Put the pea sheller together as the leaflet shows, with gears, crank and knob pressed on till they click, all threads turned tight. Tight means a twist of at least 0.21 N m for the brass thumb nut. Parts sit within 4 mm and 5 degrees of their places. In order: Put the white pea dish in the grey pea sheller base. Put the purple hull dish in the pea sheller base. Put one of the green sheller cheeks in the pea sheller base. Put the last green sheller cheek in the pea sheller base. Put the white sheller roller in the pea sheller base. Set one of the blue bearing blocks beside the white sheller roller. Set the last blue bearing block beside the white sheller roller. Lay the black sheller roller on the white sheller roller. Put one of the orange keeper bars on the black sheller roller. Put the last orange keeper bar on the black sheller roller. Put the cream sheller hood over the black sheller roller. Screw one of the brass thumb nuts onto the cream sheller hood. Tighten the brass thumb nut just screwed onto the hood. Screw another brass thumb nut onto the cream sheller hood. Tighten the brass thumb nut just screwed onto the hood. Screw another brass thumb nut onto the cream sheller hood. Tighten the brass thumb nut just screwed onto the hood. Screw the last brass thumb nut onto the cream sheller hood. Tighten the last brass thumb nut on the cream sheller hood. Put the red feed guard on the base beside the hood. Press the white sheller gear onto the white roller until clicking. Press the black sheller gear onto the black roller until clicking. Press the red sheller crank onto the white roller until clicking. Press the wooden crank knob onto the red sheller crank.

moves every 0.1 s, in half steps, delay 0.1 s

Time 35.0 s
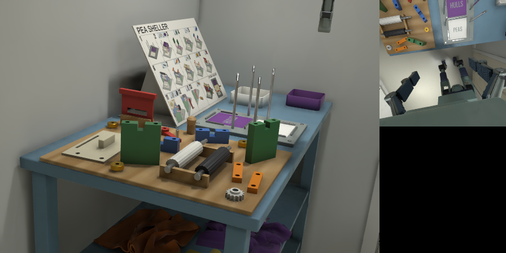C518 R581527518500600500529500596138e665438503

hold
R500494503
R500484506
R498488518
R494502538501502501500
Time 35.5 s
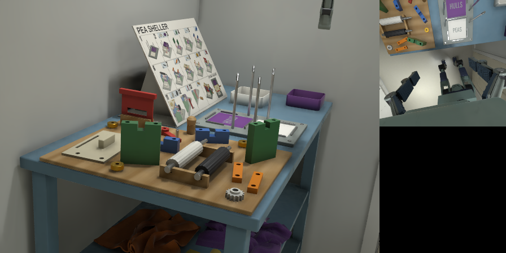C518 R580525519500600500529500596138e665438503

R491518562501502501500
R487530581501504504500
R485538594503504506500
R485540597503504506500
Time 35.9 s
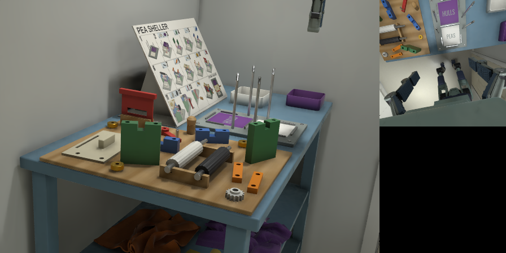C518 R578529533498600501532500595138e661439507

R485540600504504504500
R485540600504504504500
R485540600504504504500
R486540598504504504500
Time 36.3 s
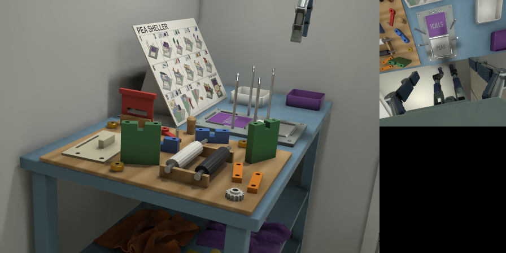C518 R574539557494600502535500594138e652443518

R485540600503504506500
R485540600503504506500
R485540600504504504500
R485540597504504504500
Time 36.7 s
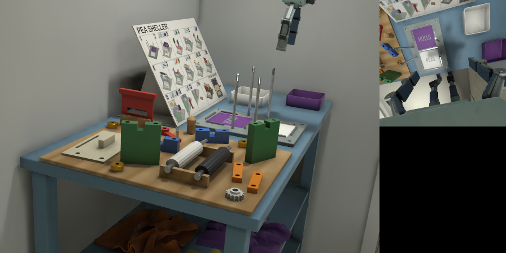C518 R571547577492600503537500593138e646448526

R485540600504504507500
R485538597504504507500
R485540597504504504500
R483542598504504504500
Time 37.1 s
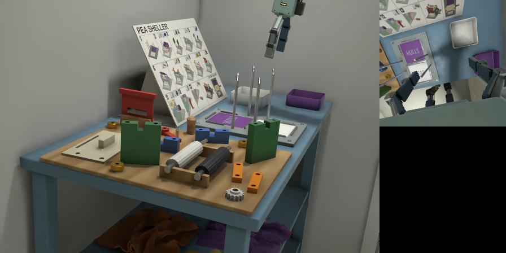C518 R567557601488599506540500592138e637460542

R485540597503504506500
R486540598503504506500
R484552593503504506500
R484564581504504504500
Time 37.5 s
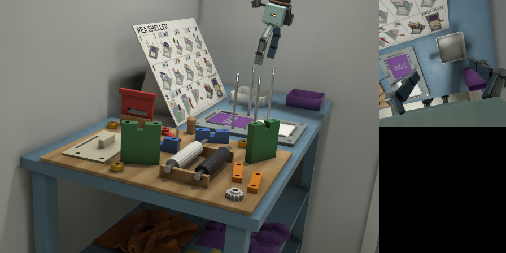C518 R564565620485599507542500591138e633471553

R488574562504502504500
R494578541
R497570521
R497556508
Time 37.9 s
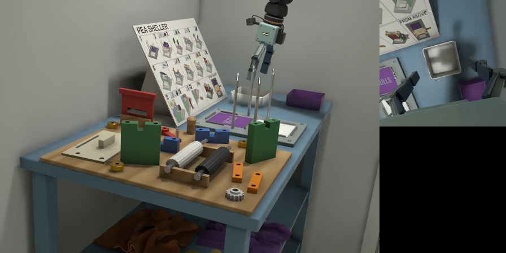C518 R562581632483598508544500590138e629487563

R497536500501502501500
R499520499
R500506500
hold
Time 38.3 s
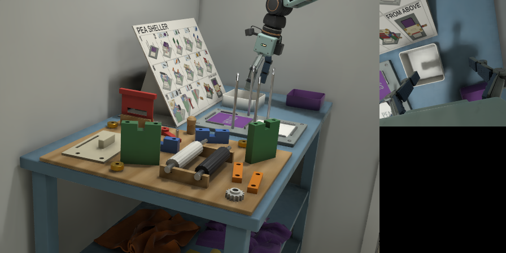C518 R562588633483598509545500590138e628491564

hold
hold
hold
R492500491497500497500
R481498479496500493500
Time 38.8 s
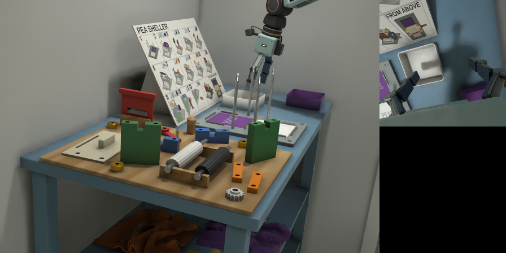C518 R561588632483598508545500590138e628492564

R469500463494500487500
R461500454492500483500
R461500454491500484500
R469500463492500485500
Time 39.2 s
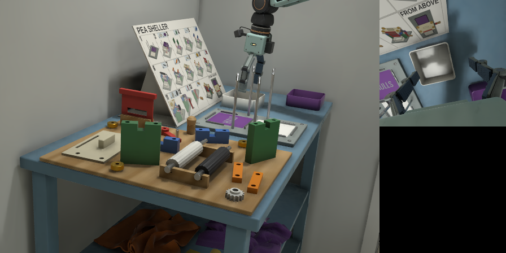C518 R554588623494600502544501590138e619501561

R483500478495500491500
R491502487
hold
R500498500500500500500
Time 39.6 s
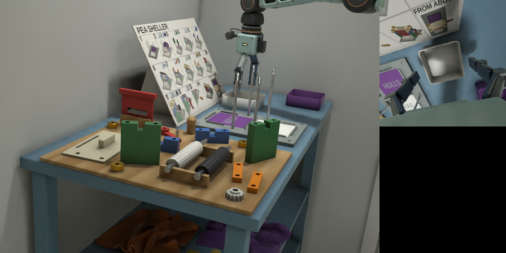C518 R551588620498600500545501590138e616507560

hold
hold
hold
R500508500
R499518501499502499500
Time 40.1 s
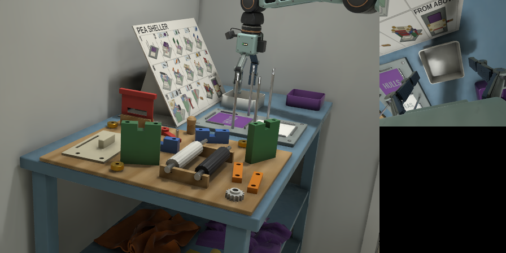C518 R551588620498600500545501590138e616508560

R499530501
R499534501
R500526500
R500516500
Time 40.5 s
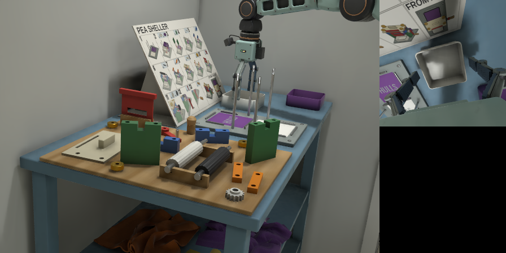C518 R551594620499600499545501589138e615513561

R500508500
hold
hold
R500500500500500500469
hold
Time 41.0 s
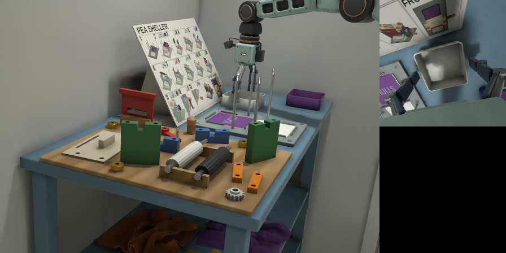C518 R551595620499600499545501589138e615514561

hold
hold
hold
hold
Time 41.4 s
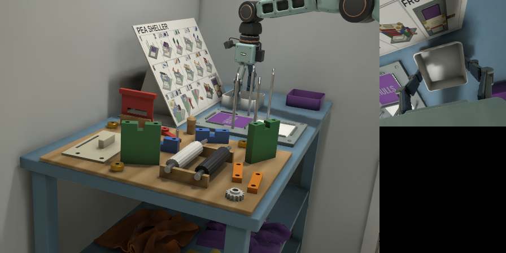C518 R551595620499600499545501589115e615514561

hold
hold
R500500500500500500490
hold
hold
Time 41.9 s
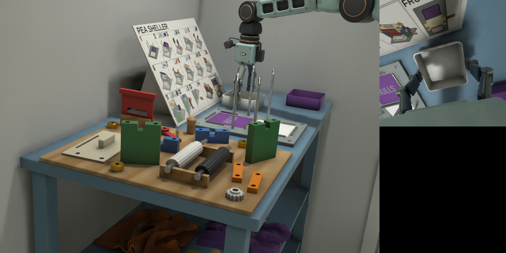C518 R551595620499600499545501589115e615514561

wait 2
R500488500
R500472500
R499444501
R500422500
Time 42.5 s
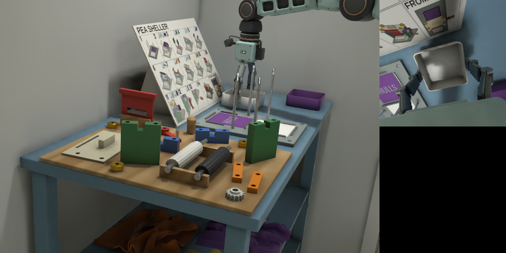C518 R551593620499600500545501589115e615512561

R503404492
R509398484
R520400468
R528408453
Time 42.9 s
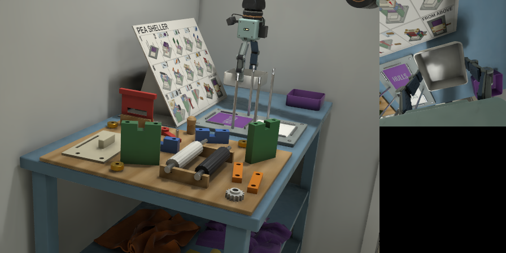C518 R552573619499600500545501589115e616502559

R537420437
R544436426499498499500
R550450420
R553460415
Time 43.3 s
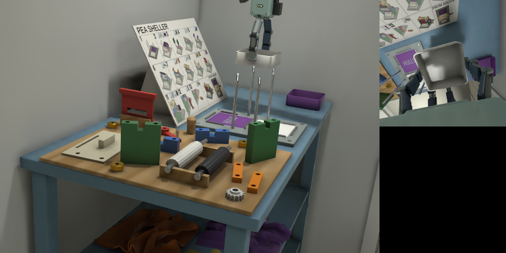C518 R561555604499600500544500590115e628468545

R553462412
R551462414499498499500
R550464415
R548466419
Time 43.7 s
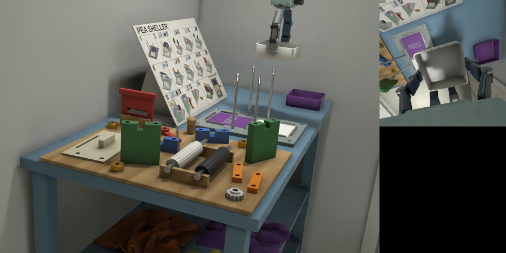C518 R572546585499600501544500590115e641452531

R542470433
R531478448
R522486464
R512492481
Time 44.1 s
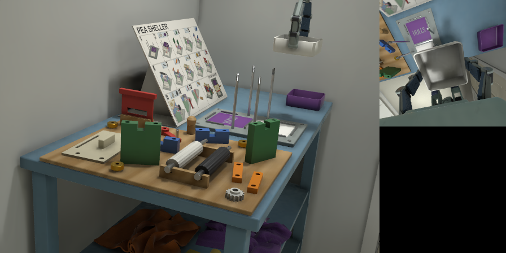C518 R581541571499600501544500590115e650445522

R506496492
hold
hold
R499500501500498500500
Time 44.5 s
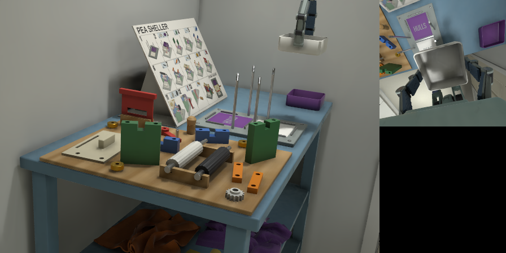C518 R582540569500600500544500590115e650444521

hold
R500500500
R499500499
R492504494
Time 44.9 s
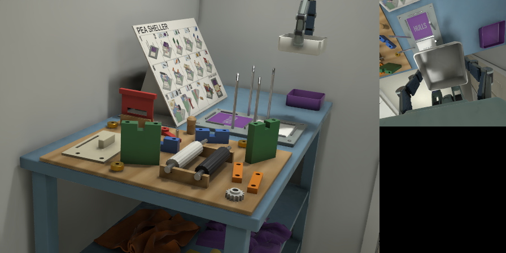C518 R582540569500600500543500590115e650444521

R481508485
R462516470
R446526457500498500500
R436542450e466518509
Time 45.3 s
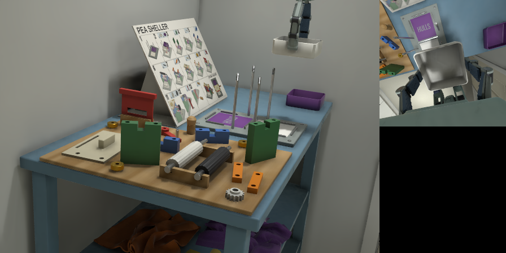C518 R574543563500600500542500591115e646446521

R440554452
R457576464500498503500
R474592477
R490602492
